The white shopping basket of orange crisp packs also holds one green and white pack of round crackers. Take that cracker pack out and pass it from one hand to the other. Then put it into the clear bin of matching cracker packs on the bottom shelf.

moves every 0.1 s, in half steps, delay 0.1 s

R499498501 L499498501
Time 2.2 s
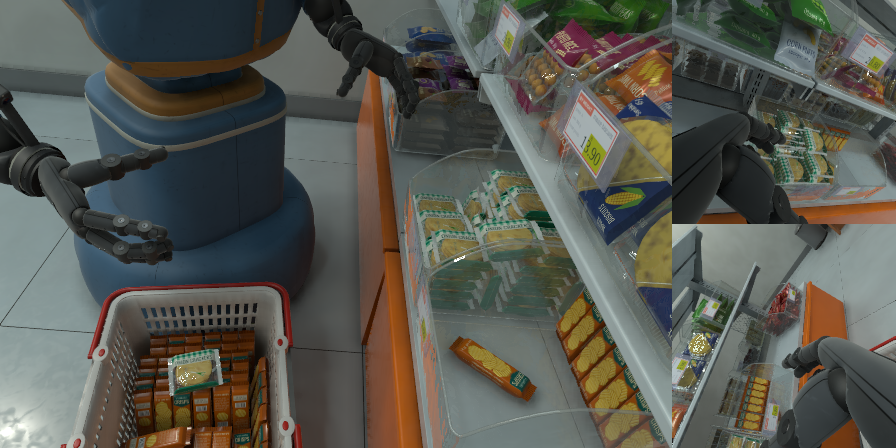C539 R457589367598496520520534408096t517487622i529606624m506607625r482607621e350544413 L527586443496548412400492500096t517513622i529394624m506393625r482393621e480554558

hold
Rr501490501
R501496501r504458495
Rr505437468
Rr503450449 L501498501
Rr501478455
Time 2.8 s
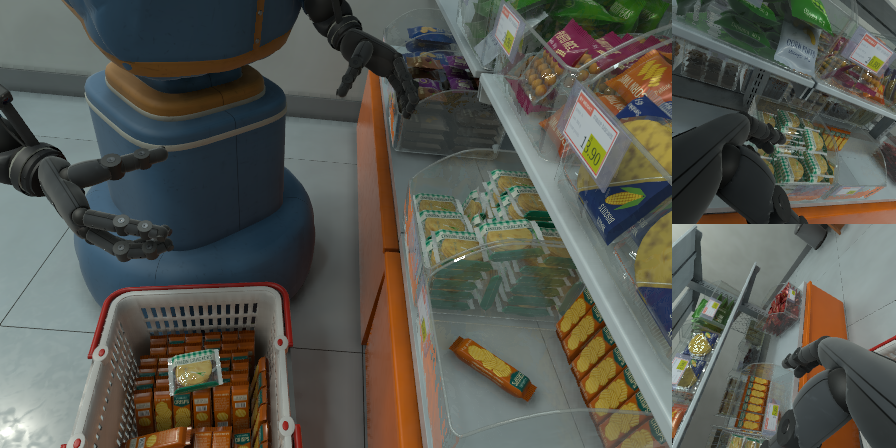C539 R458588367598496520520534408096t517487622i529606624m506607625r487550602e350544413 L527586443496548412400492500096t517513622i529394624m506393625r482393621e480554558

hold
Rr500500492
hold
hold
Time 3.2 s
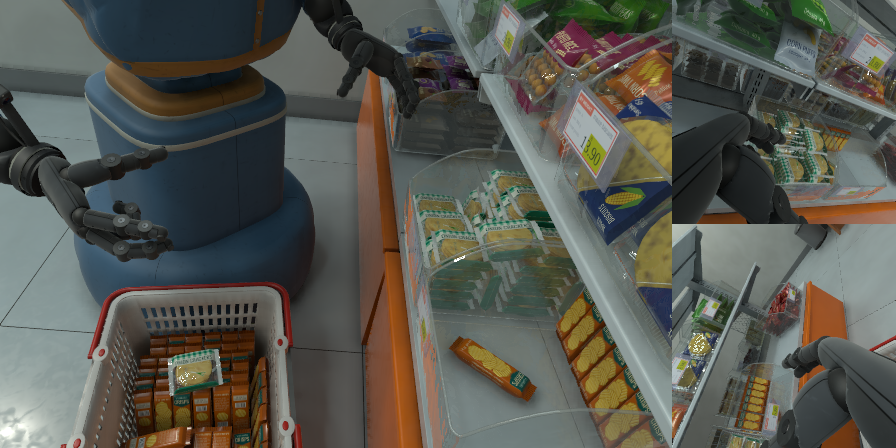C539 R458588367598496520520534408096t517487622i529606624m506607625r487540568e350544413 L527586443496548412400492500096t517513622i529394624m506393625r482393621e480554558

Lr501511502
Lr504542495
Lr505563468
Lr504551450
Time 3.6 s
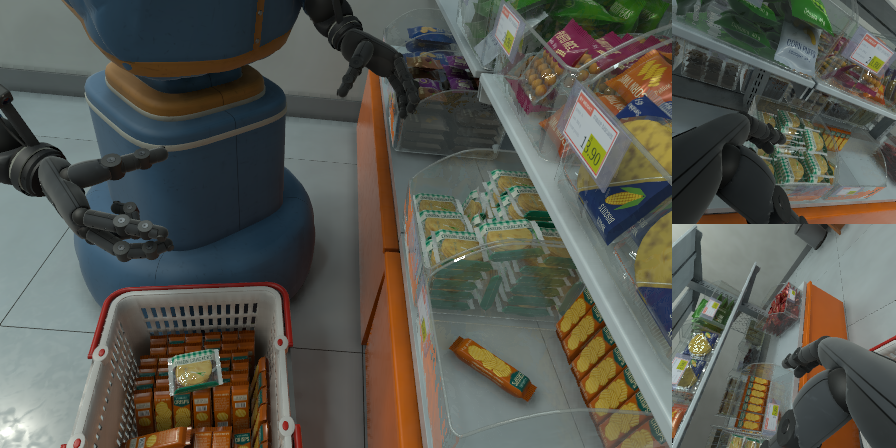C539 R458588367598496520520534408096t517487622i529606624m506607625r487540567e350544413 L527586443496548412400492500096t517513622i529394624m506393625r484410623e480554558

Lr501523457
hold
Lr500501493
Lr500499495
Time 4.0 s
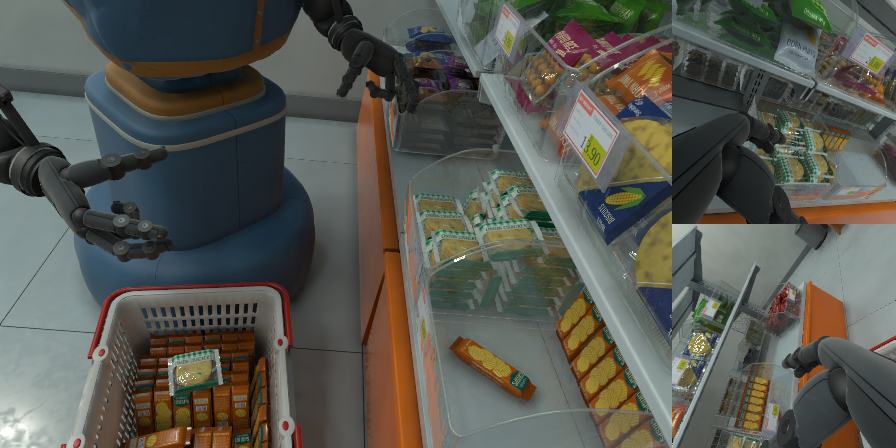C539 R458588367598496520520534408096t517487622i529606624m506607625r487540567e350544413 L527586443496548412400492500096t517513622i529394624m506393625r487461572e480554558

R499504501 L499504501
R499520501e500508482 L499520501e500512497
R500536503501500501500e500518470 L500536503501500501500e499522496
R501548501e503526470 L501548501e506530498
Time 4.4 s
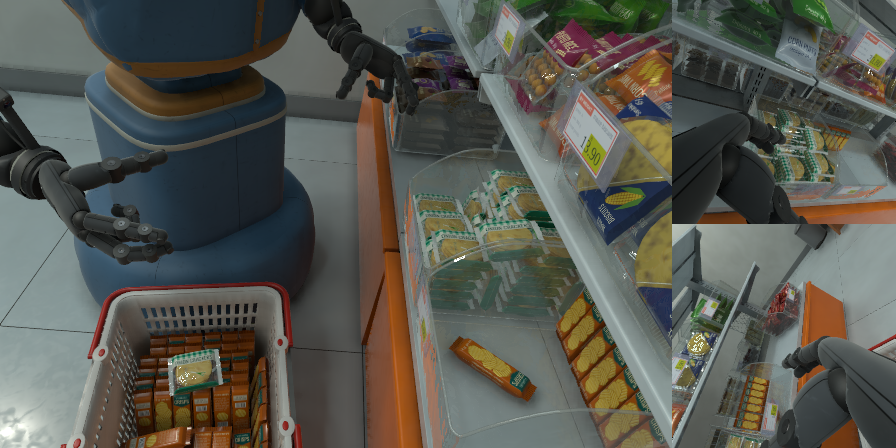C539 R457591367598496520520534408096t517487622i529606624m506607625r487540567e351544412 L527588443496548412400492500096t517513622i529394624m506393625r487460567e479554558

R501548501e507530472 L500548500e514532498
R500540500e507528475 L499542501e510528496
R499532501499500499500e504524478 L499534501e499522496
R500520503e501518477 L500522503499500499500e496520496
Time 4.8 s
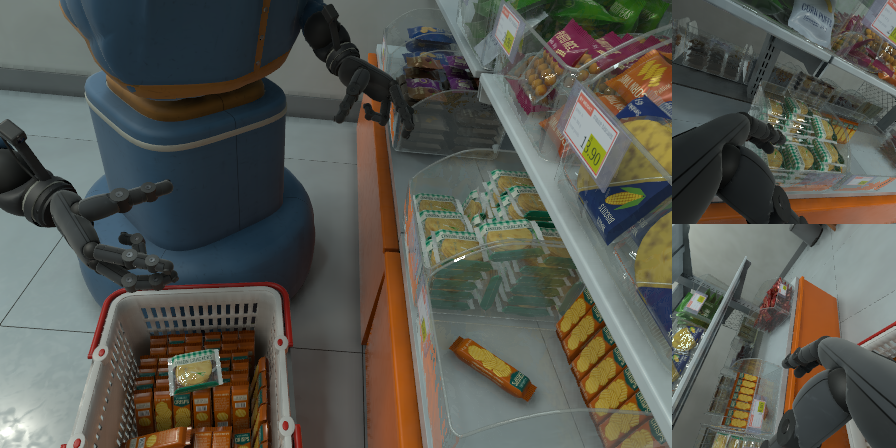C539 R458602367598497520520535408096t517487622i529606624m506607625r487540567e352550406 L527599443496548413400491500096t517513622i529394624m506393625r487460567e481560557

R500506503499500499500e500508482 L501506501e499512499
R500496500 Le501504499
L499496501497500500500
hold
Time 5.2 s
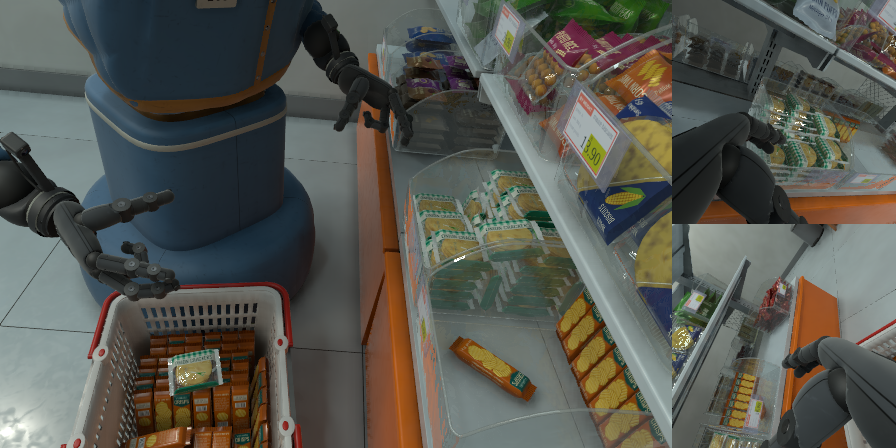C539 R458604367598496520520534408096t517487622i529606624m506607625r487540567e351552403 L527602443496548412400492500096t517513622i529394624m506393625r487460567e480563557

hold
R498508504497498505500 L497500497500502494500e509508498
R495520507494496511500 L493500493501506486500e504508496
R495534510490496519500 L489502488499510477500e502510490
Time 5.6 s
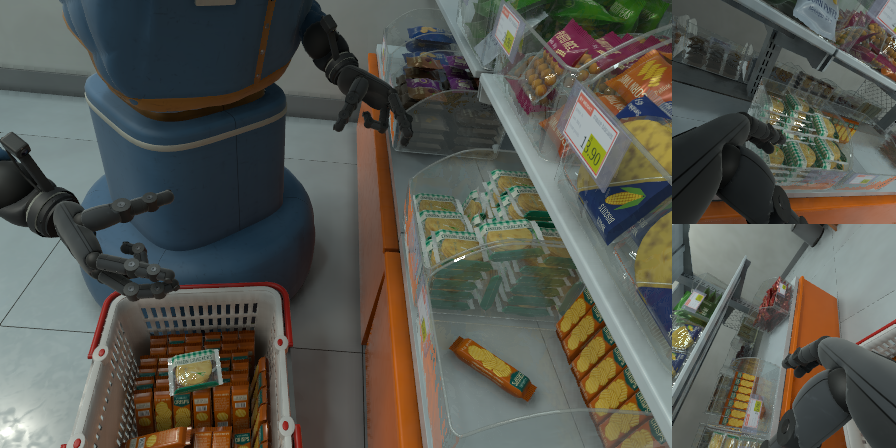C539 R457605367598498521520533408096t517487622i529606624m506607625r487540567e352552402 L527602443497547412400493500096t517513622i529394623m506393625r487460567e480563557

R495542512486494526500 L485502484499514472500e502512490
R494548514484492530500 L483504481500516467500e519518494
R491552514484492530500 L484504479500516467500e547526501
R492552515484494530500 L486504481498516467500e559528503
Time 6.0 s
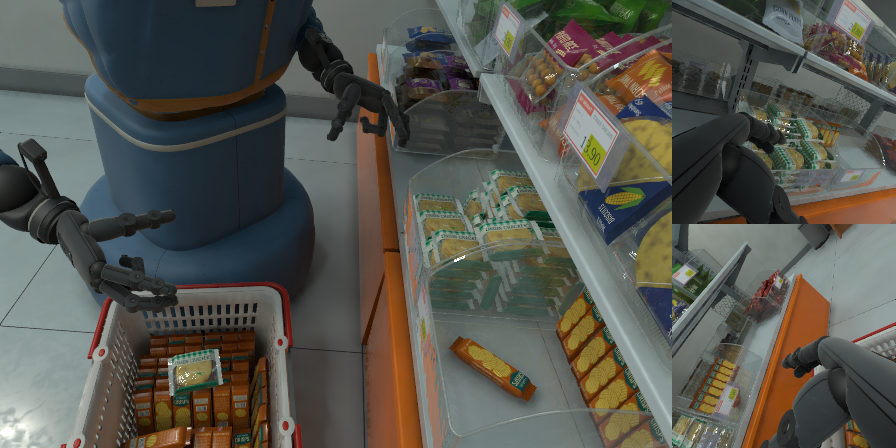C539 R456615369595517524519528406096t517487622i529606623m506607625r487540567e352554405 L524603439498548412401514510096t517513622i529394623m506393625r487460567e481565555

R494552514484492530500 L486504481498518467500
R494552514484492530500 L484502482499518466500
R492554515485492532500 L484502482499516466500
R495552515485494532500 L484504479499516466500
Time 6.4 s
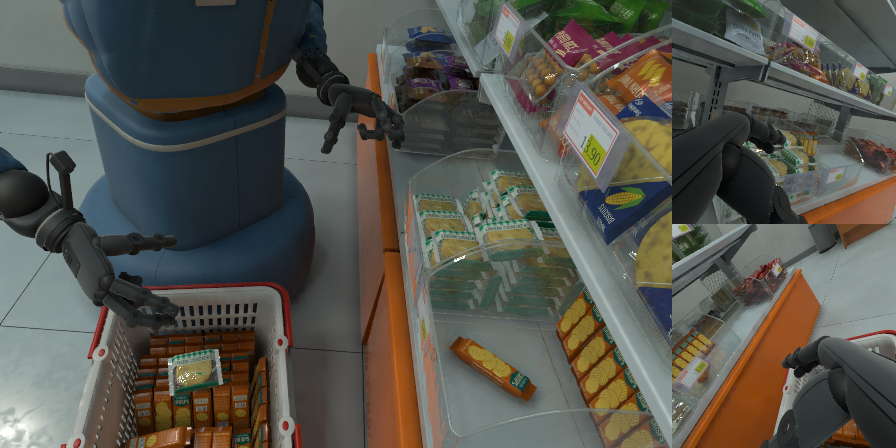C539 R454628372587541526519521404096t517487622i529606623m506607625r487540567e354558411 L521604435499548412410538522096t517513622i529394623m506393625r487460567e493571556

R495552515484494530500 L484504479500516467500
R495552515484492530500 L486504481500516467500
R494552514484492530500 L486504481499516466500
R495552515484492530500 L484504479498516467500
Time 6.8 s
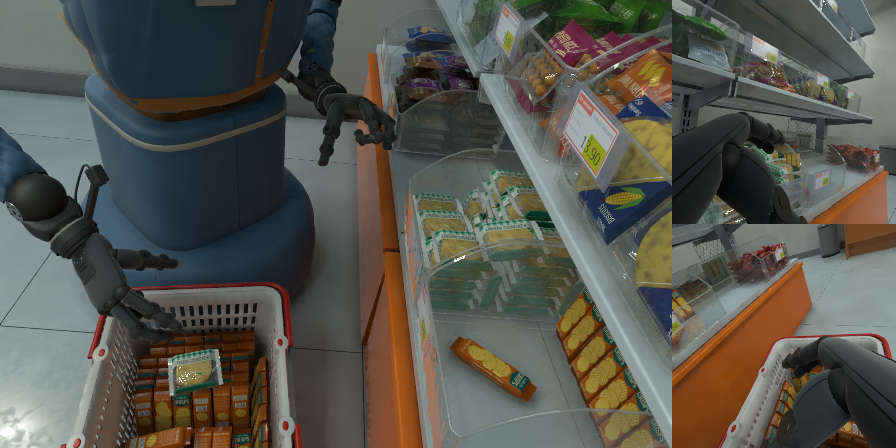C539 R453643376572565524521513403096t517487622i529606623m506607625r487540567e360566422 L518605429501548412428562533096t517513622i529394623m506393625r487460567e506577552

R493554517484492530500 L483502481499518469500
R495554515484492530500 L484502479500518467500
R496552514484494530500 L486504481499516466500e549516477
R495550515484494530500 L486504481499516469500e549514477
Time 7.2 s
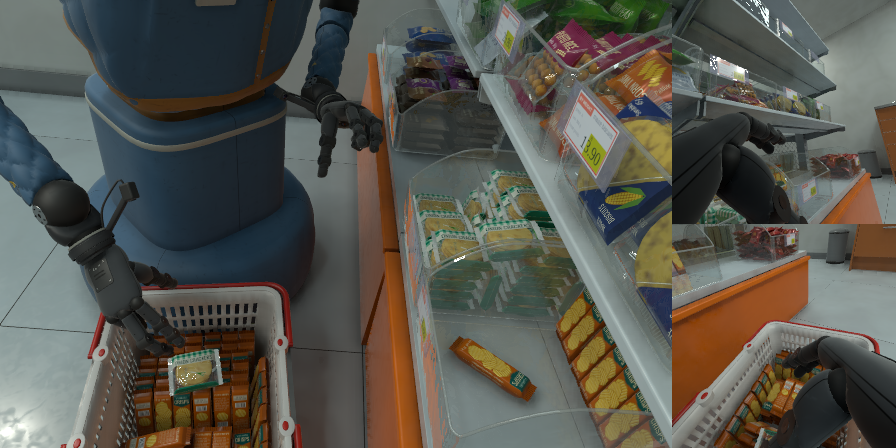C539 R451656379554582519524507403096t517487622i529606623m506607625r487540567e368572432 L514606424502547412451577540096t517513622i529394623m506393625r487460567e515580548

R496546514487494528500 L487502482500514470500
R498536513489494521500 L489500488500512476500
R498524510494496514500 L492500491499508484500e528506486
L496500496499504493500
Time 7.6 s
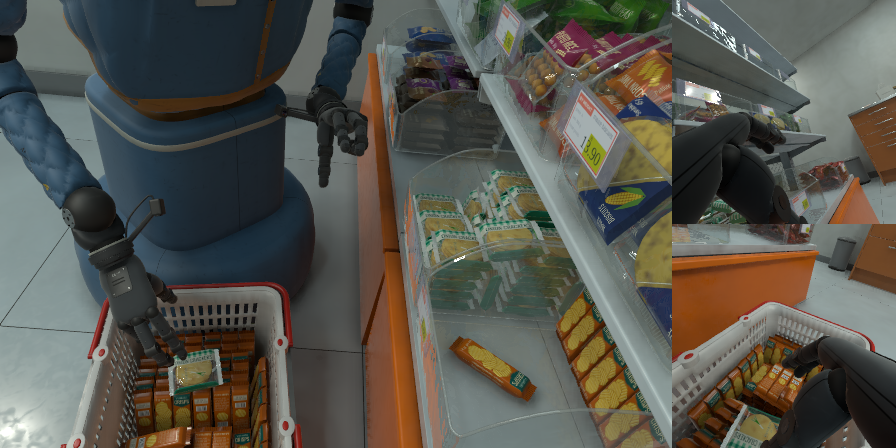C539 R450665381538591513527503404096t517487622i529606623m506607625r487540567e375576439 L512607421503547412470585544096t517513622i529394623m506393625r487460567e520581545

R500500500499500501500
R500498500499500501500
hold
hold
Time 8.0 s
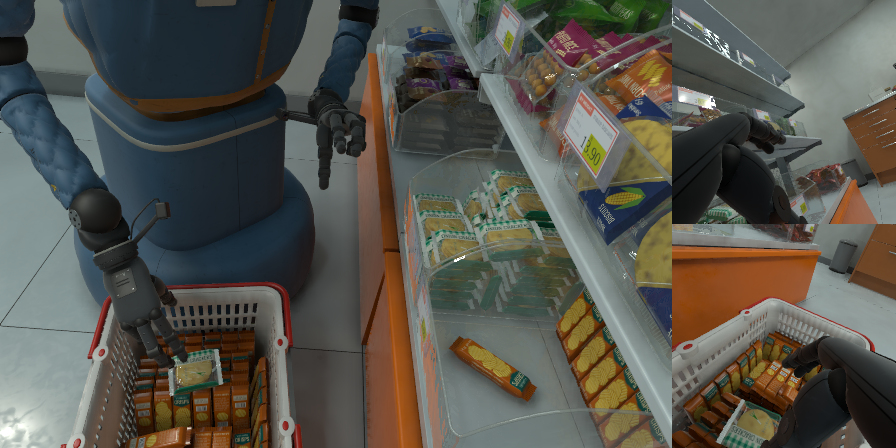C539 R450667382535593512528502404096t517487622i529606623m506607625r487540567e377577440 L511608421503546411474586544096t517513622i529394623m506393625r487460567e523582544

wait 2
R499496501 L499496501
L499494501
R499496499
hold
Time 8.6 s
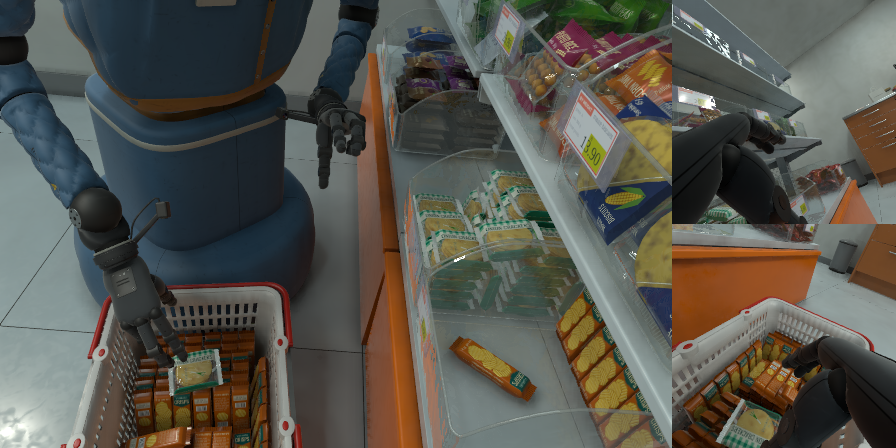C539 R449666382535593512528502404096t517487622i529606623m506607625r487540567e377577440 L511607421503546411473586544096t517513622i529394623m506393625r487460567e523582544

hold
hold
R504514502497500500500t500501500m500499500
R510536502496502501500t500502501i500498501m500497500
R515558502493504501500t500505501
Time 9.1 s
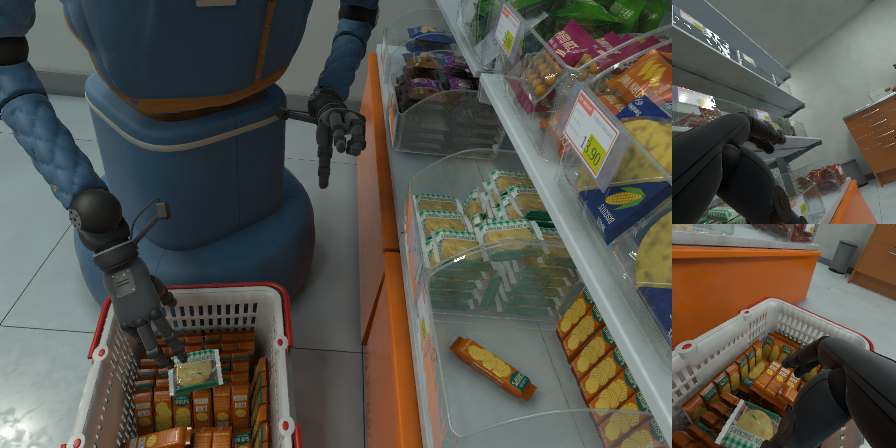C539 R450668382535593512528502404096t517487622i529606623m506607625r487540567e378577440 L511607421503546411473586544096t517513622i529394623m506393625r487460567e523582544

R517572501491502502500t500503501
R517572501493502501500i500498501m500498500
R515564502494502502500t500503501i500496501m500497500
R508556503496502501500t500508501i499490501m500492500
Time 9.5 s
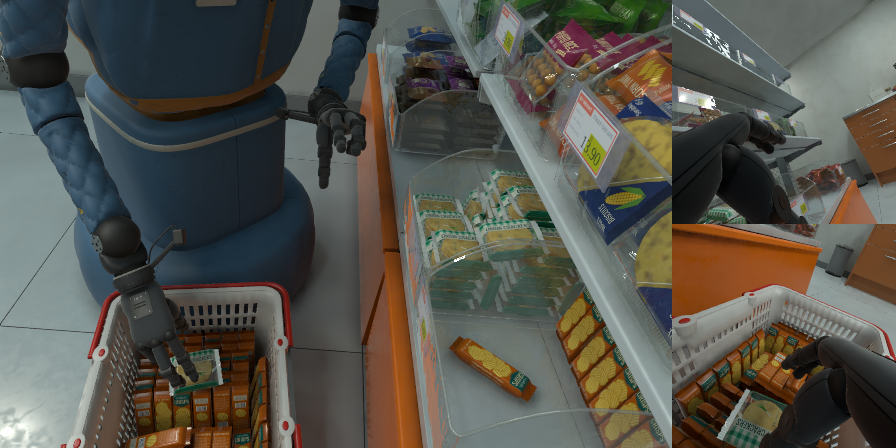C539 R454684382535594506526496403096t517491623i529603624m506603625r487540567e396586441 L511607421503546411473586544096t517513622i529394623m506393625r487460567e523582544

R504548502t500511501i499490500m500488500
R501540501t500509500i499493499m500488500
R500530500i499493499m500488500
R500516500i499492499m500495500
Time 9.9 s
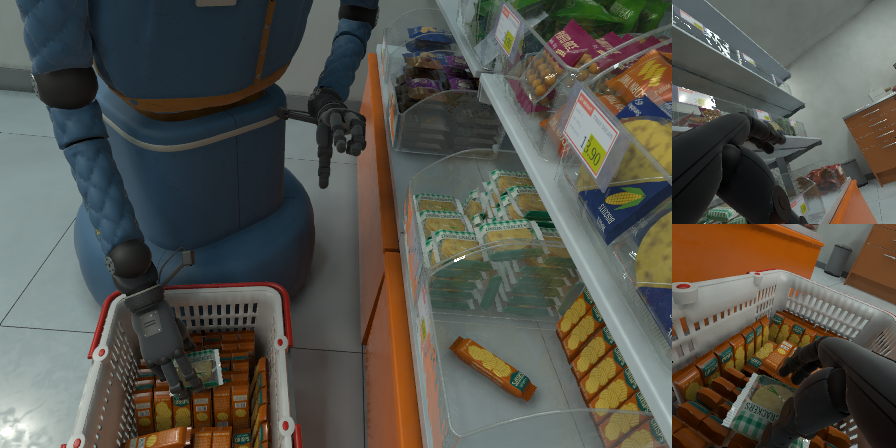C539 R455694382534594504525495403074t517501625i528591625m506592625r487540567e403589438 L511607421503546411473586544096t517513622i529394623m506393625r487460567e523582544

Rt500504498i500497499m500495500
R499500501t500502500m500499500
Rt500504500i500497500m500495499r500500499
Rt500508500i499494500m500493499r500500497
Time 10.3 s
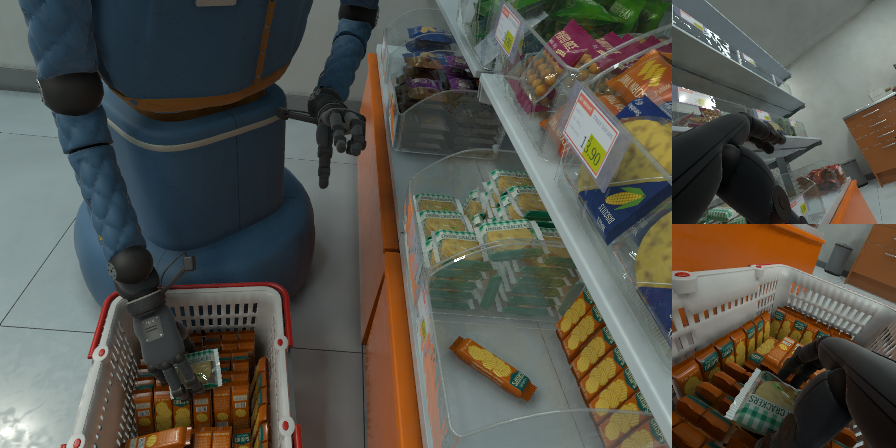C539 R455696382534594504525495403067t517503624i527587624m506587625r487540567e405590437 L511607421503546411473586544096t517513622i529394623m506393625r487460567e523582544

hold
Rt500508500i500495500m500494500r500500497
Rt500508500i500495500m500494500r500500497
Rt500508500r500500497
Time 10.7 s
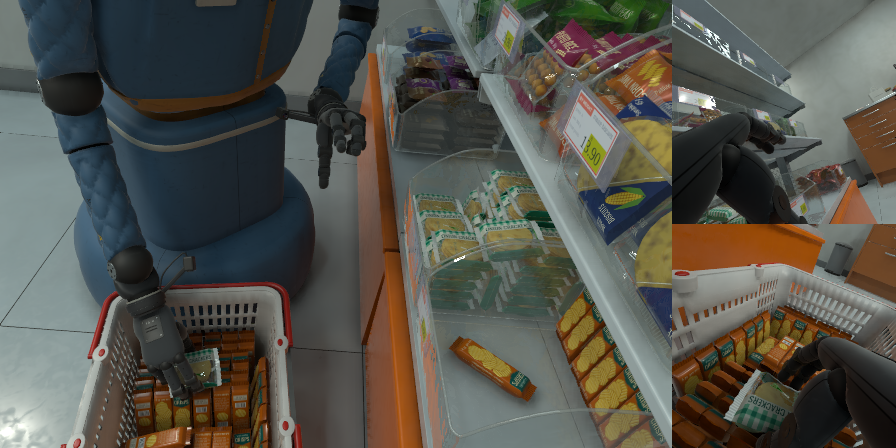C539 R455696382534594504525495403060t518506623i527583624m506583624r487540564e405590437 L511607421503546411473586544096t517513622i529394623m506393625r487460567e523582544

Ri500495500m500494499r500500497
Rr500500497
Rt499506500i500497500m500496500r500501498
Rt499505500i500498500
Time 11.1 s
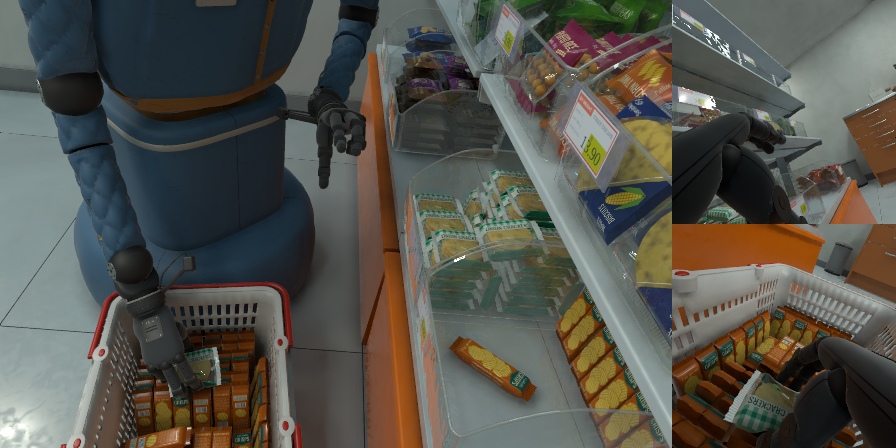C539 R455696382534594504525495403056t518507623i527580624m506580624r487540559e405590437 L511607421503546411473586544096t517513622i529394623m506393625r487460567e523582544

Rt499504500m500497500r500501501
Rt500503500i500499500r500500503
Rm500498500
Rt500503500r500499503
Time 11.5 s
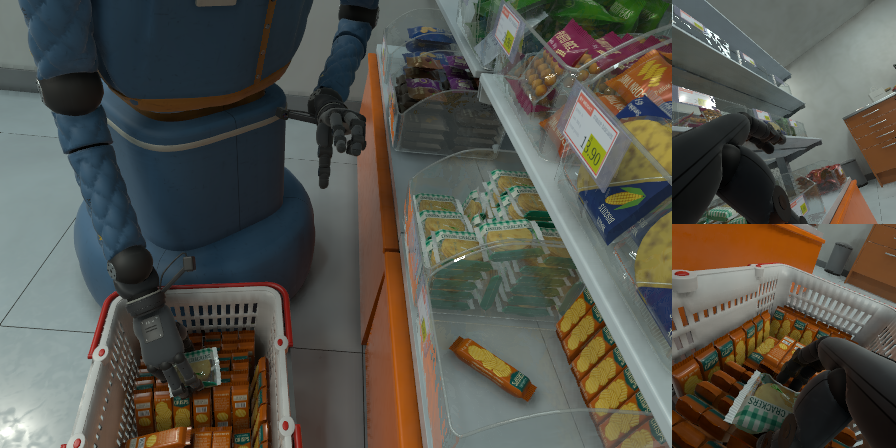C539 R455696382534594504525495403057t517506623i527580625m506580625r487541560e405590437 L511607421503546411473586544096t517513622i529394623m506393625r487460567e523582544

hold
Rr500500502
Rr500500502
Ri500499500
Rt500503500
Rr500500501
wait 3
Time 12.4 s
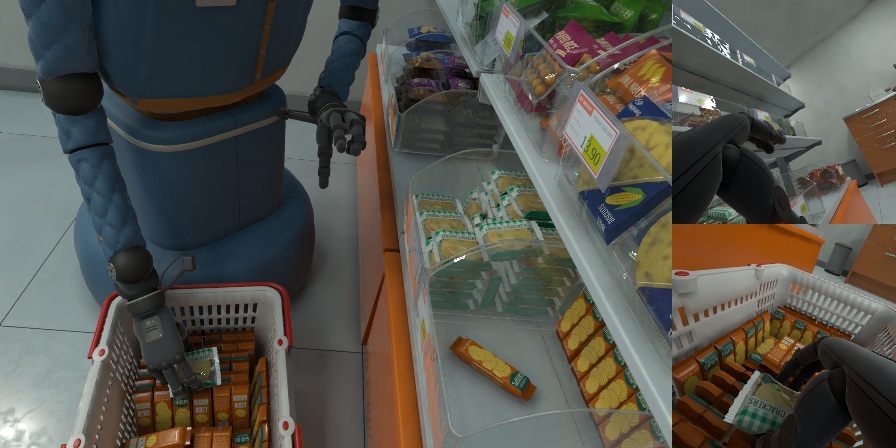C539 R455696382534594504525495403059t517505623i527580625m506580625r487540565e405590437 L511607421503546411473586544096t517513622i529394623m506393625r487460567e523582544

hold
hold
hold
hold
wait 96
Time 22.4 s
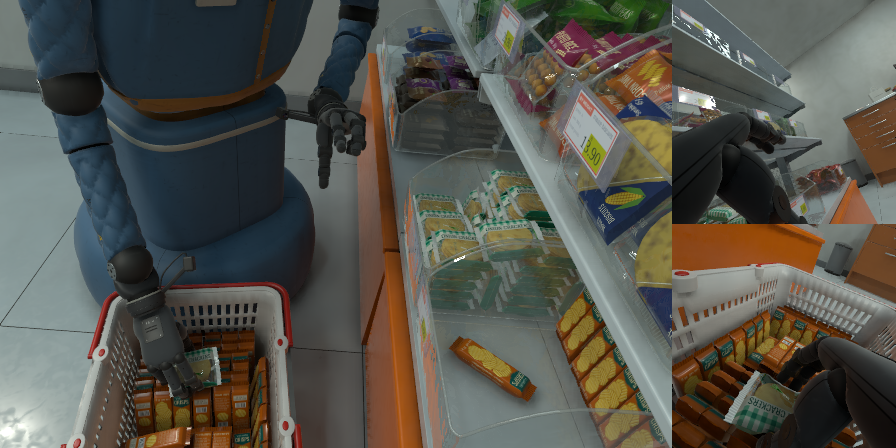C539 R455696382534594504525495403059t517505623i527580625m506580625r487540565e405590437 L511607421503546411473586544096t517513622i529394623m506393625r487460567e523582544

hold
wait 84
R500480500 L496498498500500497500t500499500i500501500m500501500
R500458500 L493498495502502496500t500497501i500502501m500503500
R501436499501498499500 L491498492502502493500t500492502i500504501m500505500
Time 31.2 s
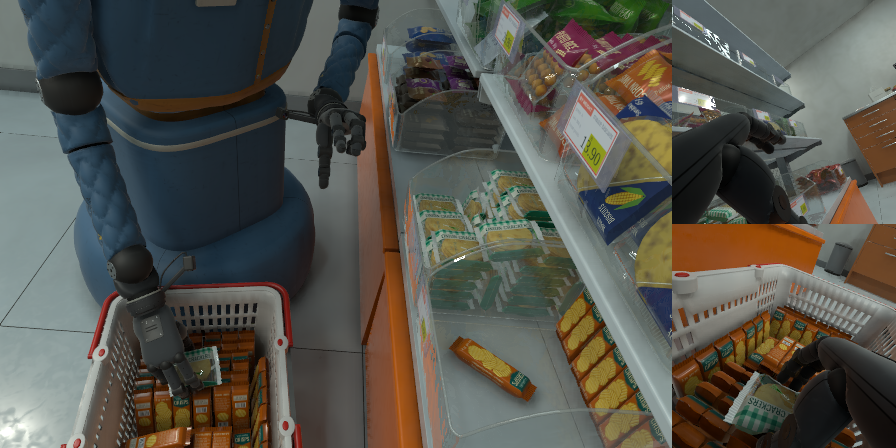C539 R455695382534594504525495403059t517505623i527580625m506581625r487540565e403589438 L511607420504546411474586544096t517513622i529395624m506393625r487460567e523582544

R501420499502494496500 L488498489502502490500t500496501m500502500
R506408498505490493500 L485498486504502486500t500498501i500503501m500501500
R510402499509484489500 L484498485504502483500t500498500i500503500m500503500
R516400499511480485500 L480498483504504483500t500496501i500502500m500501500
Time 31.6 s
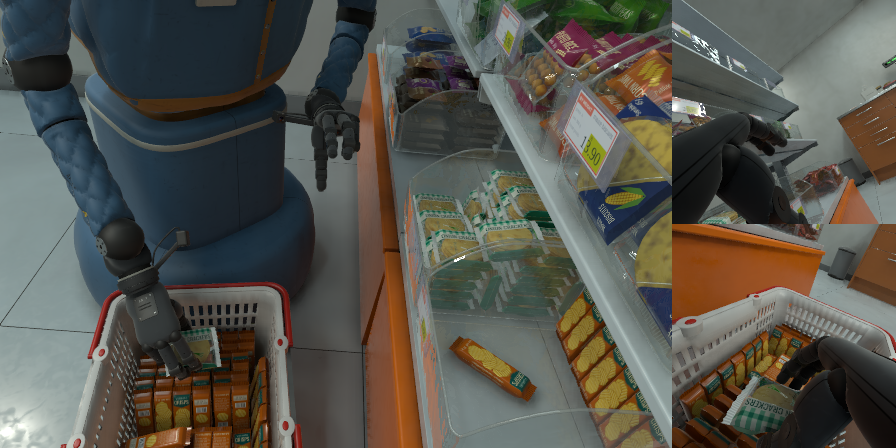C539 R455679382536593508529497404058t517505623i527580625m506581625r487540565e389584441 L509607418506548412481587546093t517508623i529398625m506397625r487460567e521583542

R520402498512478484500e414464421 L478498482504504483500t500487502i500505501m500505500r500500498
R531408499514476482500 L478498482504504483500t500499500i500503500r500499500
R538416501514474482500 L480498483505504482500t500499499i500504500m500505500r500500501
R545426500514472482500 L480498483504504480500t500498499i500502499m500505500r500500501
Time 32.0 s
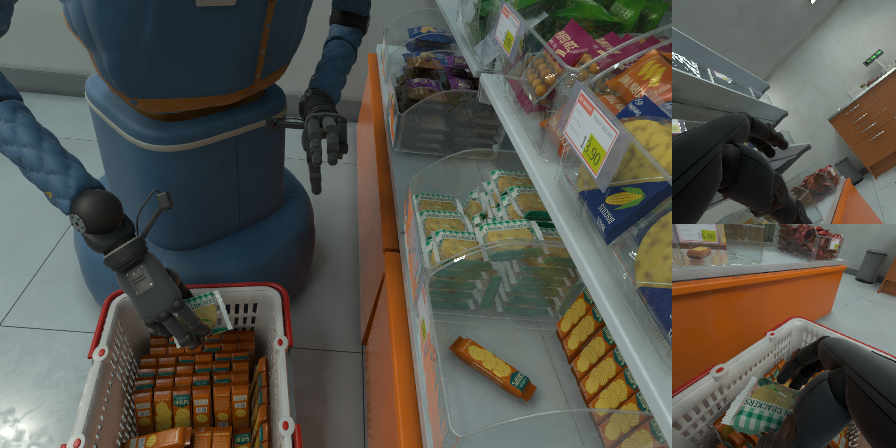C539 R460658382543587522544501410058t517505623i527580625m506581625r487540565e370576425 L505607414510549414494587549081t517500625i528404626m506401625r487460566e517585539

R550434499515472481500 L478498482502504482500i500503499m500505500
R554440497514474480500 L480498480504504483500t500495499i500504500m500505500
R554444497515474481500 L481498482504504483500t500498499i499505500m500505500
R557446498515474481500 L480498483504504483500t500497500i499506500m500505500
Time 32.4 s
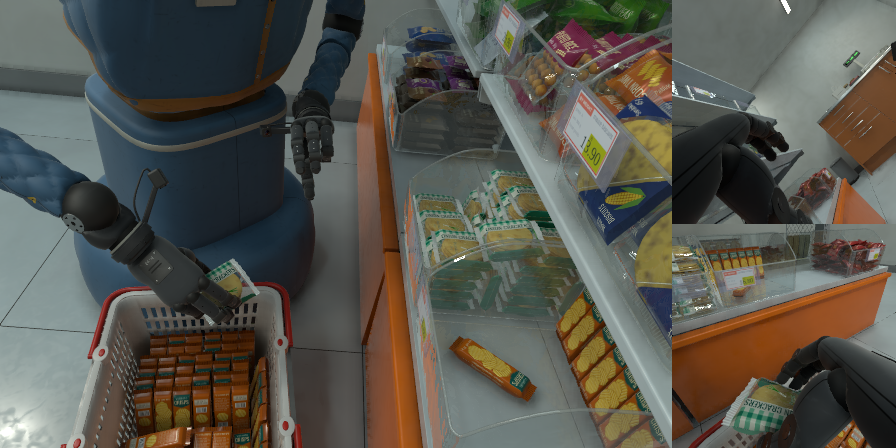C539 R471643383548578541561503421058t517506623i527579625m506581625r487540565e366570399 L500608410514550415507585552073t517497624i528408625m506407625r487460567e514587536

R555448496514474482500 L480498483504502483500t500496500m500505500
R544456496511478485500 L484498488504502486500t500495500i500505500m500505500
R533466495508484488500 L489498491502502490500i500504500m500505500
R530470498506488489500 L492498494500502492500t500499500i500501500m500501500
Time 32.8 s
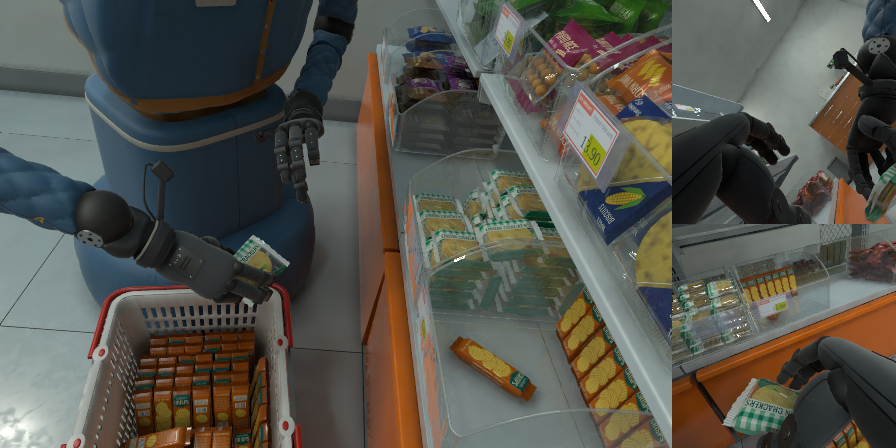C539 R482633384548567557575502434058t517506623i527579625m506581625r487540565e374563372 L496608406519551416518582554062t517493624i527414625m506414625r487460567e509588533

R531470499506488492500 L492498494502502493500t500491500i500505500m500505500r500500499e502504490
R531470499506486492500 L492498494502502493500t499498500i500503500m500503500r500501500e500504492
R530470498508486491500 L493496495500502494500t500494500i500504500m500504500r500500499
R528470502508486491500 L493498495500502494500t500501500i500501500m500501500r500500501
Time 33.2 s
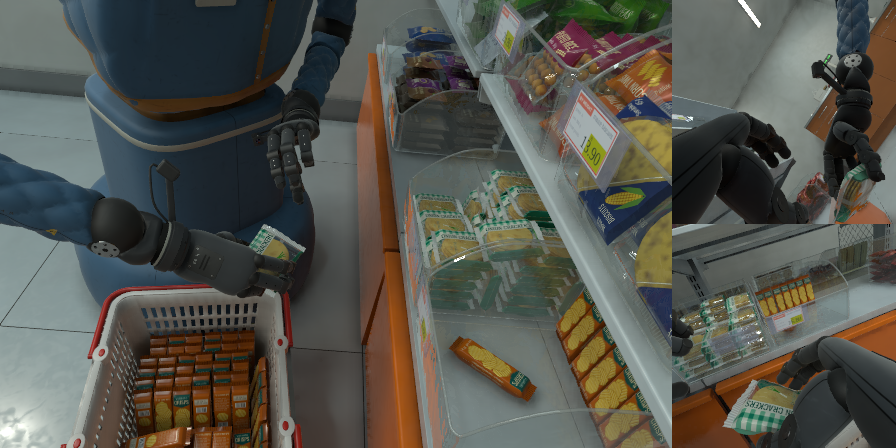C539 R489627383546560565582500442058t517506623i527579625m506581625r487540565e384555357 L495608404521551416524580555051t517487624i527419625m506419625r487460566e508589532

R527472503506486492500 L493498495t500498500i500502500m500501500r500499500
R522476504505488493500 L495498497502500496500t500501500i500500501r500500501
R514484504504492496500 Li500499500
Li500499500
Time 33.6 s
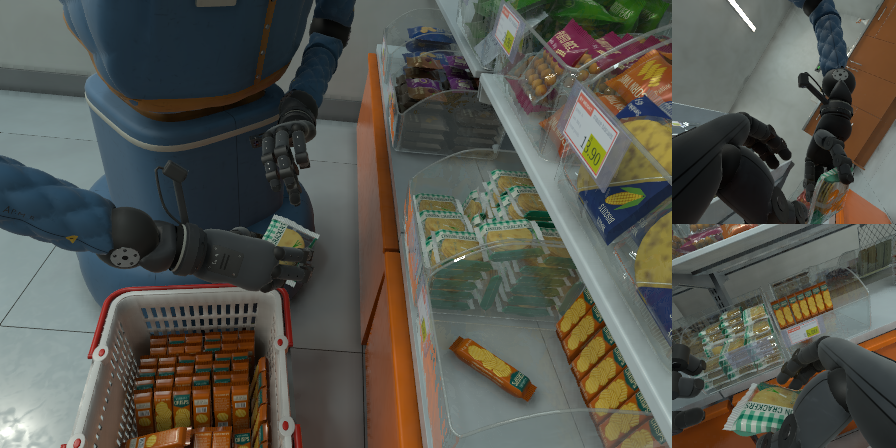C539 R495621383543554573587497451058t517506623i527579625m506581625r487540565e396548347 L493608403522551417528579555050t517486624i527420625m506420625r487460567e506589531

hold
L499498501
hold
hold
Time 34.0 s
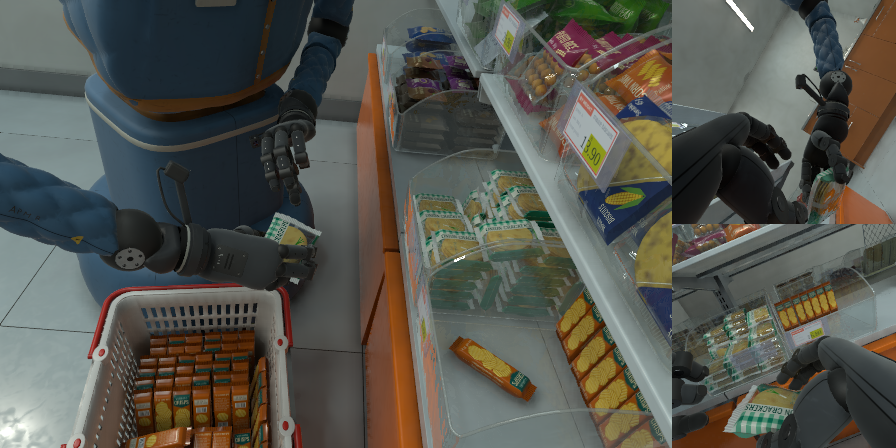C539 R495620383542553573587498451058t517506623i527579625m506581625r487540565e396548347 L493608403522551417528579555050t517487624i527420625m506420625r487460567e506589531

hold
R503496503
hold
hold
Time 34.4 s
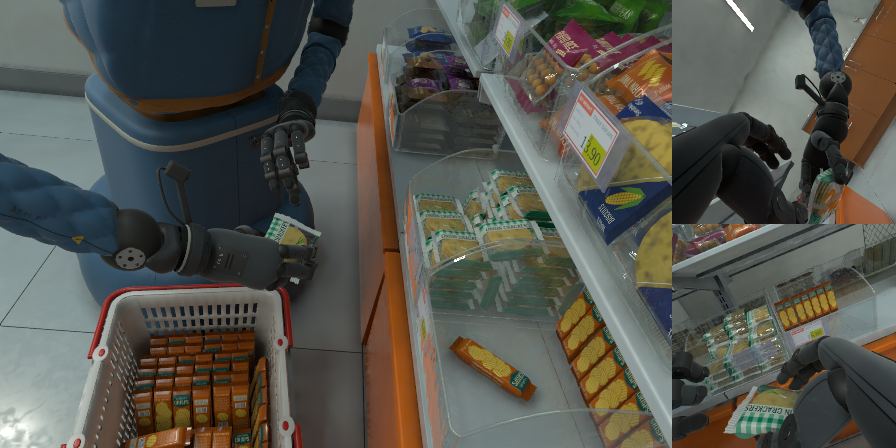C539 R495620384542553573587498451058t517506623i527579625m506581625r487540565e396548347 L493608403522551417528579555050t517487624i527420625m506420625r487460567e506589531

hold
R504488499 L509492495497498505500
R512476495 L516486488492496512500m500499500
R520464493 L522482480487492522500
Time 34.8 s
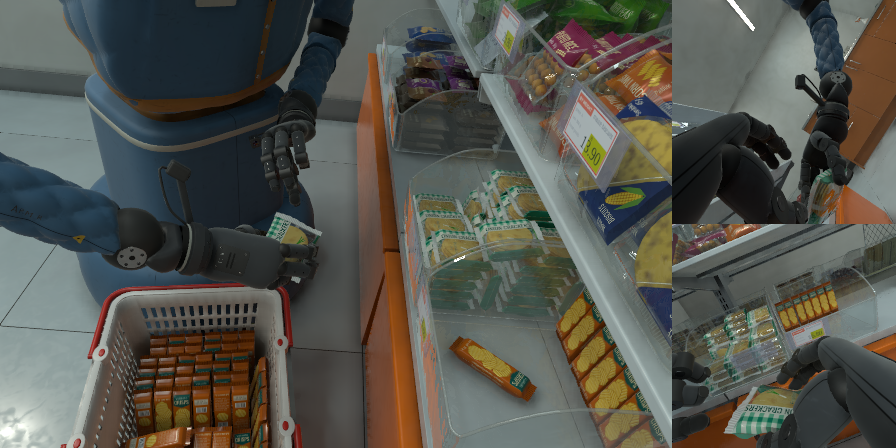C539 R496619383543553573587497451058t517506623i527579625m506581625r487540565e397547346 L494607402522550416525580554050t517487624i527420625m506420625r487460567e508589529

R522458491 L527480476484490527500t500501500
R519460491 L525486477483488529500
R516470494 L520494477484488527500t500499500
R509484498 L513506472489492521500t500495500i500502500m500502500r500500499e501510462
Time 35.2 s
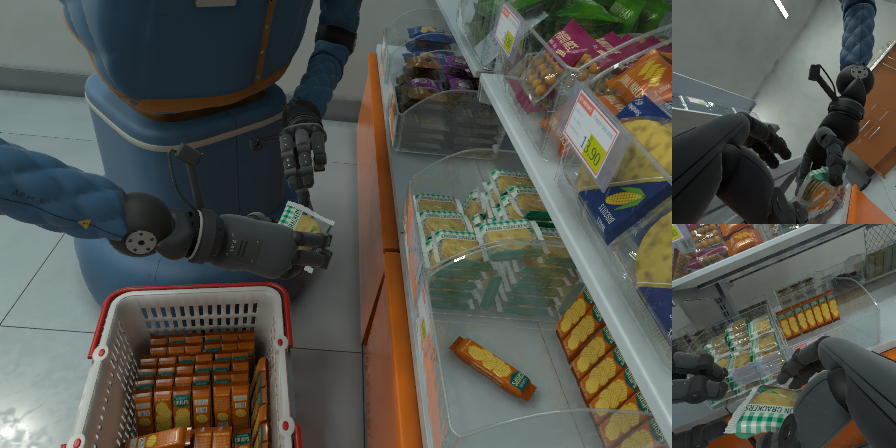C539 R500612381542553573587498451058t517506623i527579625m506581625r487540565e397544345 L499604397519545413506588547051t517487624i527420625m506419625r487460567e511591525

L509516468494496514500t500498500
R500496503 L508518466497498508500t500494500i499508500m500508500
L506514471t500489500i499512500m500512500
L504506483t500489500i499513500m500512500r500500501
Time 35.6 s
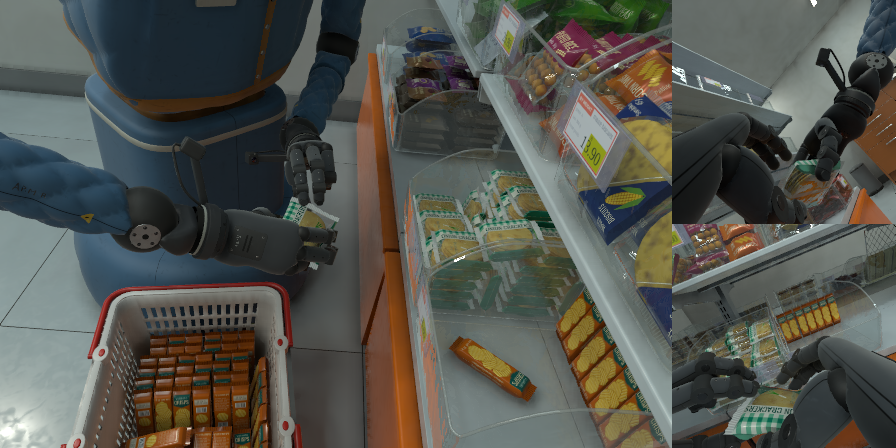C539 R501610381542553573587498451058t517506623i527579625m506581625r487540565e398543344 L502608389517542411494591541041t517482624i526425625m506425625r487460566e512594515

L500500494t500489500i499512500m500512500
Lt500496500i499506500m500505500
Lt500497500i500504500m500505500
Lt500498499i500503499m500501499
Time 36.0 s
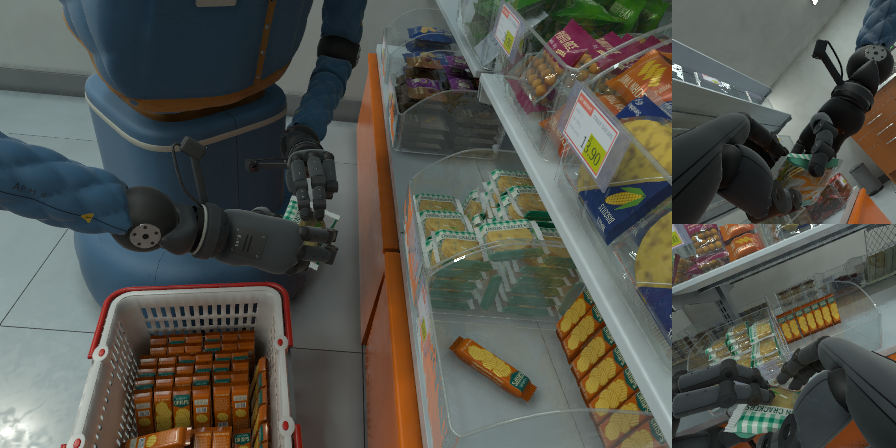C539 R501610381542553573587498451058t517506623i527579625m506581625r487540565e398543344 L502608388517542411494591541019t517472624i525437625m506437625r487460567e512594514

Lt501494498i500506498m500503499r500500498
Lt501490497i499507498m500504498r500500497
Lt501491498r500500497
Lr500500497
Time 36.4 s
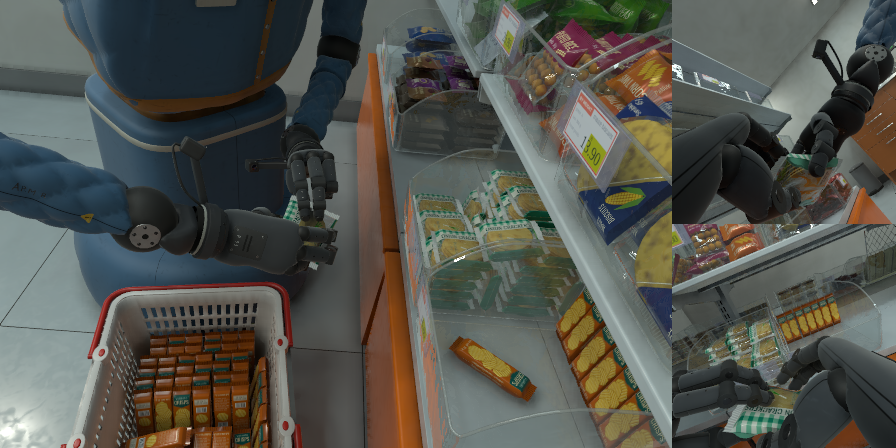C539 R501610381542553573587498451057t517506623i527579625m506580625r487540565e398543344 L502608388517542411494591542015t517470623i525439625m506439624r487460565e512594514

Lr500500497
Lr500500497
Rm500499499 Lr500500497
Rt500497501i501507501m500505500r500500501 Lr500500497
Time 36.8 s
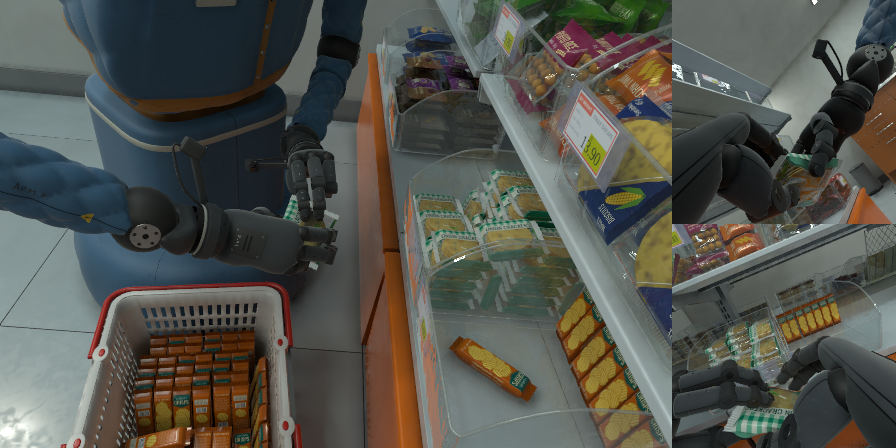C539 R501610381542553573587498451057t517506623i527579625m506580625r487540565e398543344 L502608388517542411494591542011t517468623i525440624m506440624r487460562e512594514

Rt500490501i501514501m500515500
Rt500488500i502517500m500519500r500500501 Lr500499498
Rt500491499i501514499m500515499 Lr500499498
hold
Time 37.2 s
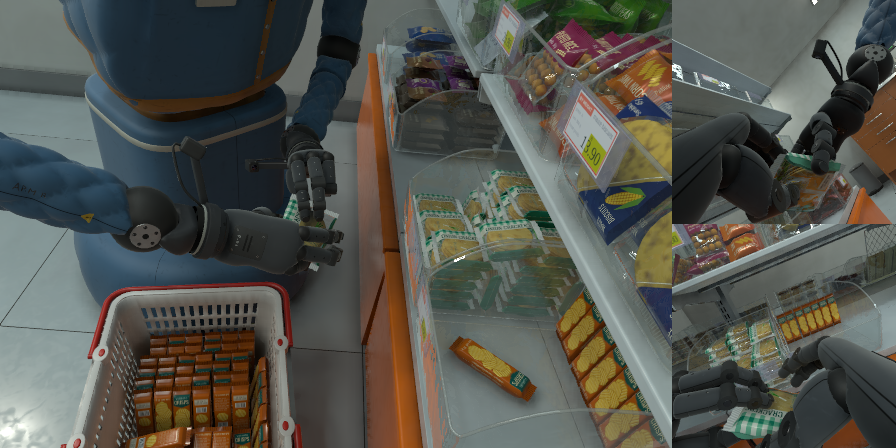C539 R501610381542553573587497451080t517497624i528593626m506594625r487540566e398543344 L502609388517542411494591542010t517467623i525441624m506440624r487459559e512594514

Rt500498500 Lr500499499
hold
R497496497t500498500i500503500m500503501 Lr500498499
R488494481t500495498i501506498m500506500 Lm500503500
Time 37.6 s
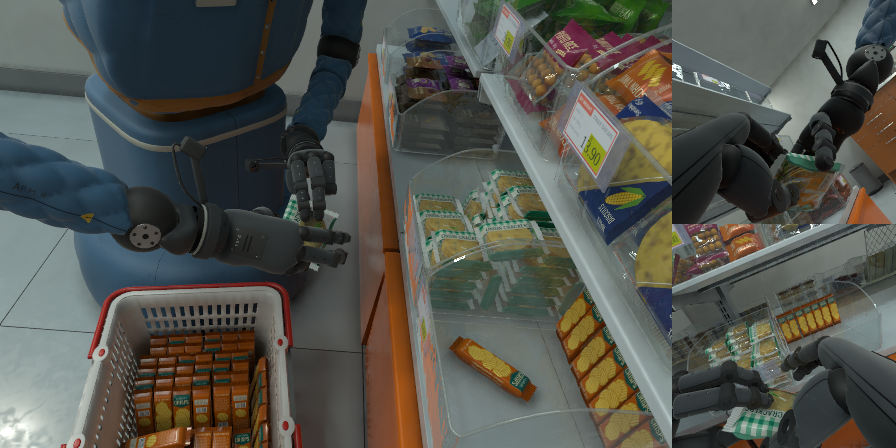C539 R501610381542553573587498451093t517492623i529601625m506601624r487540566e398543344 L502609388517542411494591542010t517467623i525441624m506440624r487458557e512594514

R483494472i500505499m500505500
R488494484t500497499 Li500504499m500503499e520502493
R497496497 Le539502487
Lt500496499i500503499m500502499r500501501e545500484
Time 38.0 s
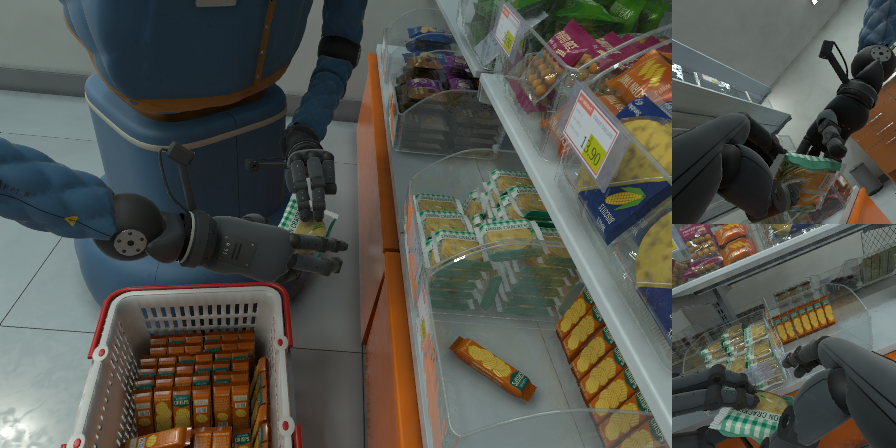C539 R499610376543553573587497451096t517487622i529607623m506607624r487540566e397539343 L502609388517542411494591542010t517467623i525441624m506440624r486457556e514594513

Le545498481
Lt500497500r500501502e548496479
R487494485497502500500 L505496509501498499500i500502500m500501500e536496492
R466488453494502502500 L512492519507496496500r500501502e513496518
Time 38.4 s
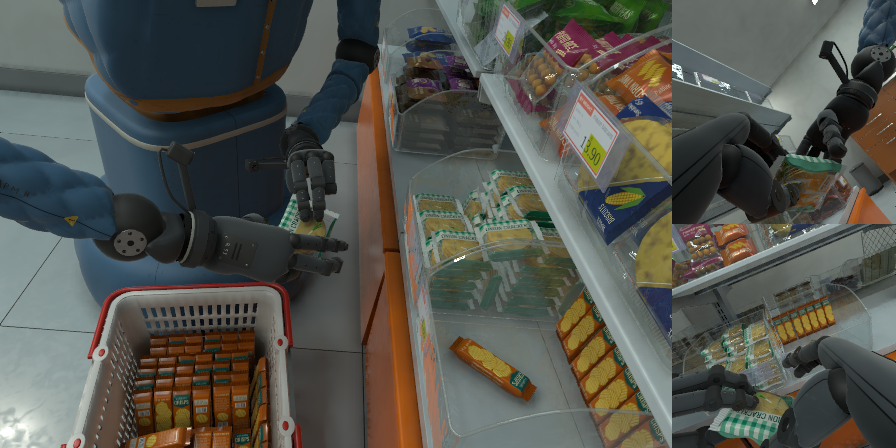C539 R499610376543553573587497451096t517487622i529607623m506607625r487540566e397538343 L502609388518542411494591542010t516468623i525442624m506441624r487458558e525593510

R451480439487504506500 L521486532515496492500m500502500r500501502e495496545
R449472449478508511500 L531484547522494489500t501498499r500501502e478492568
R452472465472510514500 L538480557528490486500r500500503e463486579
R456474472469508514500 L539478562529490485500t501498500r500500503e447482576
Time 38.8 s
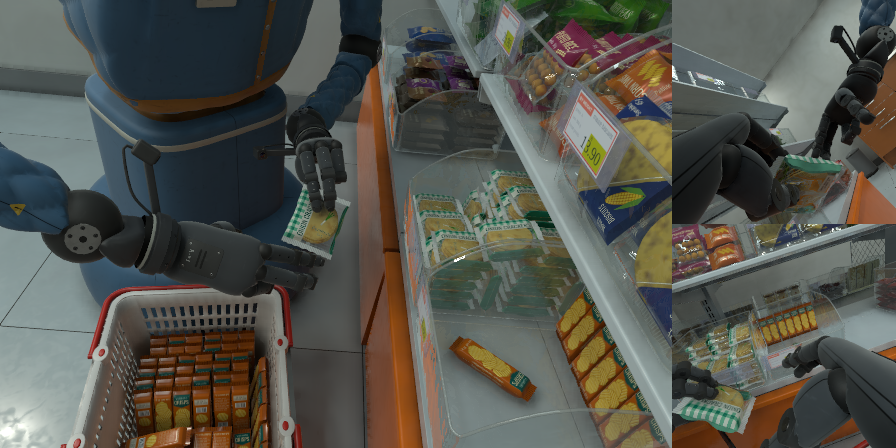C539 R490607365543562566585497448096t517487622i529606623m506607624r487540566e390530343 L507607395523550417497586551010t516468623i525442625m506440625r487459560e523592519

R463478479474506513500 L542478562528490483500t500498500e449478569
R475484487482506510500 L542478562528490483500m500501500r500501502e484478554
R488488492491504505500 L545478559529490485500e530480540
R495496497496500501500 L550482560529490485500r500500502e556482530
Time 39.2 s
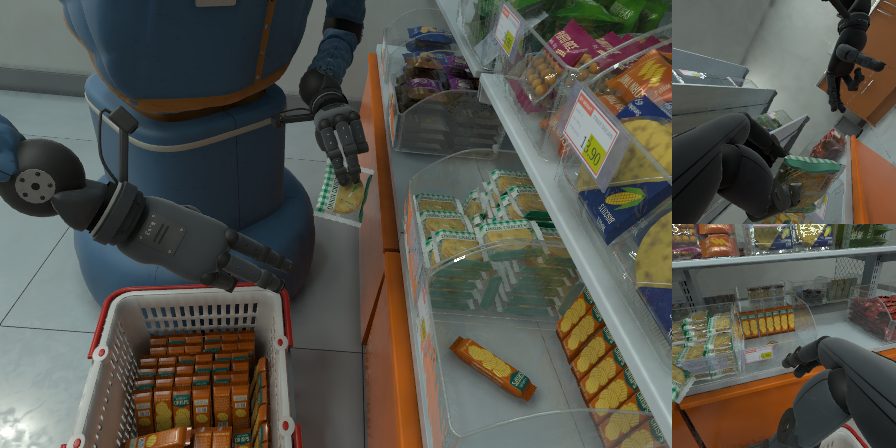C539 R481603359539577550583494444096t517487622i529606623m506607624r487540566e378524348 L517602410536565434502571570011t516469624i524442625m506441625r487459563e517586537

L556486554529490485500e564480524
R501498504500500500500 L562488549528492486500t501498500r500500501
L570490540523492487500
R500498503 L578496530520492490500
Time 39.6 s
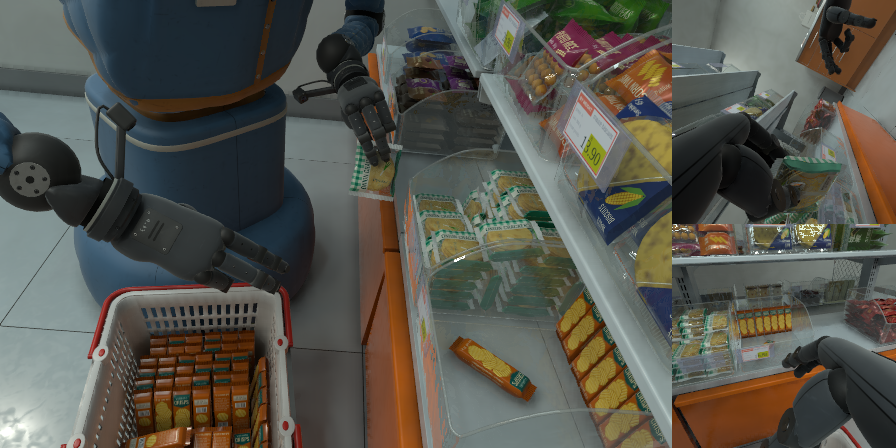C539 R481602358539578549583494444096t517487622i529606623m506607624r487540566e378524348 L529600421546573449503556583011t516469624i524442625m506441625r487459565e528583541

L580498520516494491500
L580500515512496492500
L570500510509496495500
L552500507507496496500r500500501
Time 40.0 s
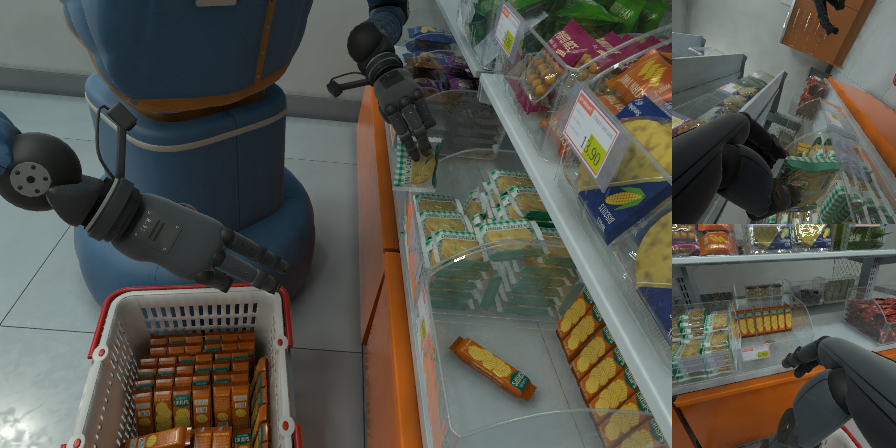C539 R481603359539578549583494444096t517487622i529606623m506607624r487540566e378524348 L548600426554575461503544590011t517469624i524442625m506441625r487460565e543576543

L531500505506498498500e530488495
L513498502e519494494
hold
hold
